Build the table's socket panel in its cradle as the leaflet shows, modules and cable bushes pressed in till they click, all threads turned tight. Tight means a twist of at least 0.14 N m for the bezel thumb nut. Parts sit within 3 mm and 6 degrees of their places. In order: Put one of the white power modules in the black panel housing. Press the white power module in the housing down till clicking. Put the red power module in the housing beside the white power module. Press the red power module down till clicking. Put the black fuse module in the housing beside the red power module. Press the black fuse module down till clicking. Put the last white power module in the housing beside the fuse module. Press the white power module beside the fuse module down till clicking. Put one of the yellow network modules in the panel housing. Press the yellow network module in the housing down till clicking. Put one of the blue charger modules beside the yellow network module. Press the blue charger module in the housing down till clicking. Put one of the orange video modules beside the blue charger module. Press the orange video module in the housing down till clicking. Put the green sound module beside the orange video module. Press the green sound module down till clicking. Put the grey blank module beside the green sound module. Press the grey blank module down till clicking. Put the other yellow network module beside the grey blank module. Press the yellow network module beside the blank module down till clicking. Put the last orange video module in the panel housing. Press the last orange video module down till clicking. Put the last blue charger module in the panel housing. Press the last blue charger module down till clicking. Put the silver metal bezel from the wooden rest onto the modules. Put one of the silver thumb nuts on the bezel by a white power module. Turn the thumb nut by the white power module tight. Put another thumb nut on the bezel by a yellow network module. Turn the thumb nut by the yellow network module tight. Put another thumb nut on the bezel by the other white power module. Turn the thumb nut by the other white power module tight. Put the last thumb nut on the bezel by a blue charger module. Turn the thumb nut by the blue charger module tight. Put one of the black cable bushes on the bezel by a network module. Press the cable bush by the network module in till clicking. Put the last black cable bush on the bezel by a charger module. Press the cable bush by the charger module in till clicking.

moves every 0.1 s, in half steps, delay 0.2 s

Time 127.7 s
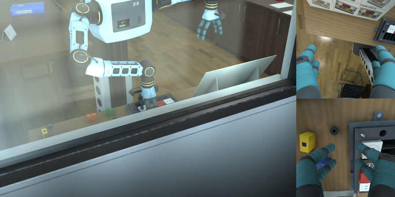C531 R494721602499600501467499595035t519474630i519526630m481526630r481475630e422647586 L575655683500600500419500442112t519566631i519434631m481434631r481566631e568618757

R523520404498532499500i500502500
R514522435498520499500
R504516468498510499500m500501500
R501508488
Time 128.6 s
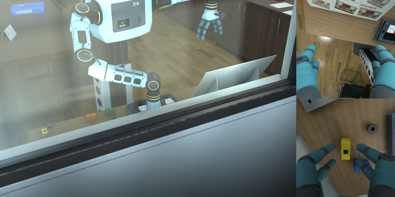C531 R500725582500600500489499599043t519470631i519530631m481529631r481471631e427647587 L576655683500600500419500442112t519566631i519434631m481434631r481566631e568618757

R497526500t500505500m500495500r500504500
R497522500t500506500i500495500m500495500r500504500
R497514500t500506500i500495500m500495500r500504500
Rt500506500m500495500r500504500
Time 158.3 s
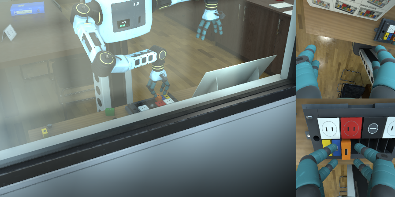C531 R506717643500600500409501458033t519476631i519525631m481525631r481475631e445655598 L576655683500600500419500442112t519566631i519434631m481434631r481566631e568618757

R471516488
R483532492
R494536498
R497530500
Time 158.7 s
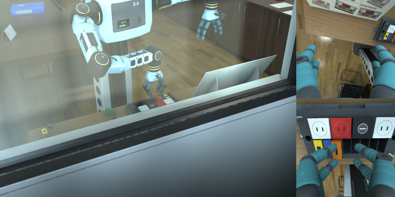C531 R501719641500600500409501458033t519476631i519525631m481525631r481475631e440655596 L575655683500600500419500442112t519566631i519434631m481434631r481566631e568618757

R497526500t500499500
R496526499
R494530498t500498501
R496528499
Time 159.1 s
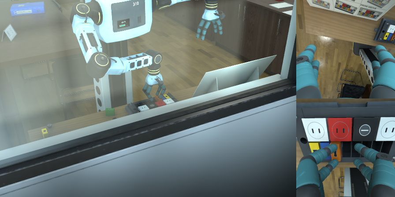C531 R502723641501600501409501458032t519476630i519525631m481525631r481476631e440656596 L576655684500600500419500442112t519566631i519434631m481434631r481566631e568617757

R496522499
hold
Rt500497502r500498502
Rt500496502r500497502
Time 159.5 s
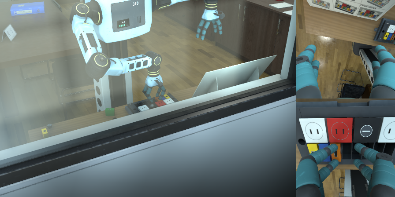C531 R502724641503600501409503458031t519477630i519525631m481525631r481477630e439656597 L575655684500600500419500442112t519566631i519434631m481434631r481566631e568617757

hold
R494516498t500489502i500505500m500505500r500491502
R494502498t500488502r500490502
R491486498t500487502r500489502
R481476495498492506500t500488502r500490502
R460472490501480506500t500495501r500496501
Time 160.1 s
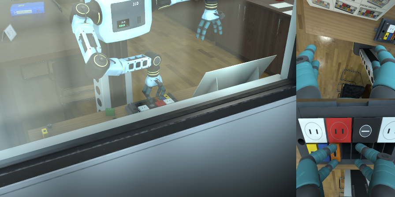C531 R501724641502600501409502458040t519472631i519529631m481528631r481473631e439656596 L575655683500600500419500442112t519566631i519434631m481434631r481566631e569618757

R423480479505460504500t500503499r500502499
R389490468508444503500t500506499r500504499
R366498461509430502500
R356502458510422503500
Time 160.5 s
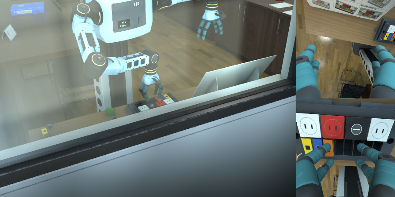C531 R493720639500600502417501445047t519466632i519530631m481529631r481467632e430652590 L576655683500600500419500442112t519566631i519434631m481434631r481566631e568618757

R353504455512420501500
R354504457513420500500
R360506459513424500500
R371510464511430499500
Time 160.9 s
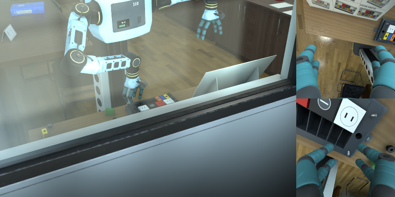C531 R468721631497600507451505413044t519470632i519530631m481529631r481470631e406642585 L576655683500600500419500442112t519566631i519434631m481434631r481566631e568618757

R401516472508446499500
R431520482506466499500
R463516489504484501500
R484508495502494501500
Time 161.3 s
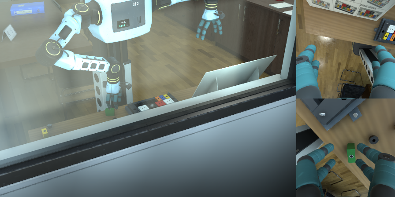C531 R447723625495599512488511401044t519470632i519530631m481530631r481470631e388634588 L575655683500600500419500442112t519566631i519434631m481434631r481566631e568618757

hold
hold
hold
hold
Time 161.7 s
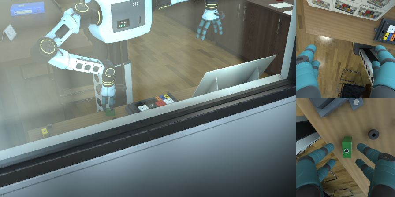C531 R444724624494599513493512401044t519470632i519530631m481530631r481470631e386633589 L576655683500600500419500442112t519566631i519434631m481434631r481566631e568618757

R499500502
hold
R500502503
hold
R499500502
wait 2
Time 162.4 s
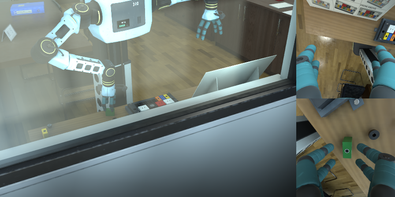C531 R444724624494599513493512401044t519470632i519530631m481530631r481470631e387633589 L575655683500600500419500442112t519566631i519434631m481434631r481566631e568618757

R497516500t500506500i500495500m500495500r500506500
R497530500500498500500
R497536500t500506500i500495500m500495500
R499528502t500506500i500494500m500494500r500506500
R499516502t500506500i500494500m500494500r500506500
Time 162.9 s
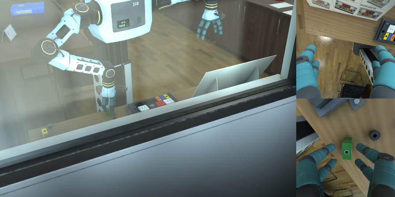C531 R444728624494599513493512401034t519475632i519526631m481525631r481475631e388635588 L575655683500600500419500442112t519566631i519434631m481434631r481566631e568618757

Rt500506500i500494500m500494500r500506500
Rt500506500i500494500m500494500r500506500
Rt500506500i500494500m500494500r500506500
Rt500506500i500494500m500494500r500506500
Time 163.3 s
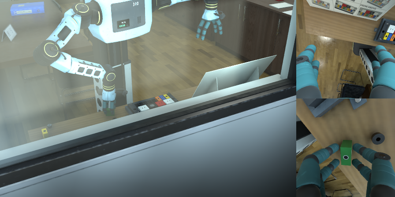C531 R444730624494599513493512401022t519481632i519520631m481520631r481480631e389636588 L575655683500600500419500442112t519566631i519434631m481434631r481566631e568618757

Rt500507498i500490497m500491497r500509497
Rt500520490i500471485m500472485r500528485
R498496499t500530481i500457469m500457469r500542469
R500478500t500532478i500453462m500454463r500545464
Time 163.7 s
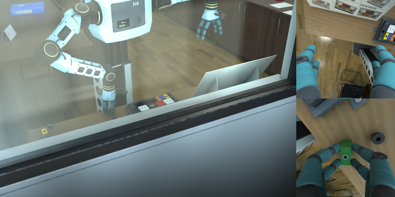C531 R444730624494599513493512401015t519486632i519517632m481516631r481484631e389636588 L575655683500600500419500442112t519566631i519434631m481434631r481566631e568618757

R503456502500502500500r500544465
R523436510500516500500t500530480r500543466
R546428515497532500500t500530481i500454463e524488485
R579440525497548500500
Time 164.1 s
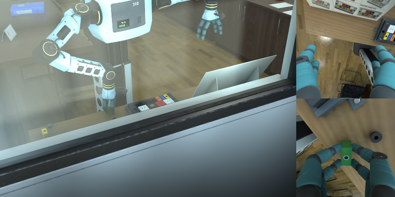C531 R445726624494599513492512401013t519487630i519517631m481516631r481486630e387634588 L575655683500600500419500442112t519566631i519434631m481434631r481566631e568618757

R606458533497560500500
R626478539498568499500
R636490543498574499500
R639496546500574497500
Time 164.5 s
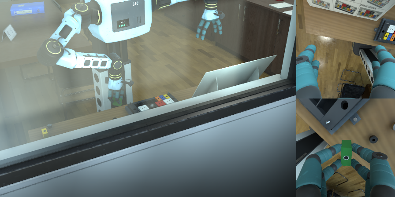C531 R462716629498599512458510410013t519487630i519517631m481516631r481486630e402638584 L576655683500600500419500442112t519566631i519434631m481434631r481566631e569617757

R638498547500574497500
R630498544502572497500
R619502538502566497500e598536533
R593508531502550497500
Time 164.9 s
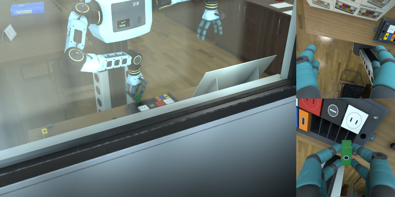C531 R484715636503599512427510433013t519487630i519517631m481516631r481486630e424648587 L576655683500600500419500442112t519566631i519434631m481434631r481566631e568617757

R564512521501532496500
R533510510501516496500t500530482i500453462m500454463
R512504504
R500500500500502497500
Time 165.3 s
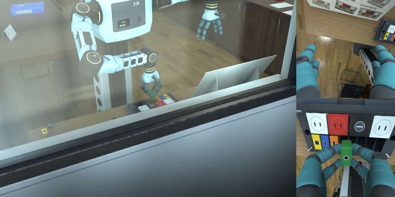C531 R501717641507599512410511457013t519487630i519517631m481516631r481486630e435652592 L576655683500600500419500442112t519566631i519434631m481434631r481566631e568617757

hold
hold
R500506500496500505500
R502512501496498509500
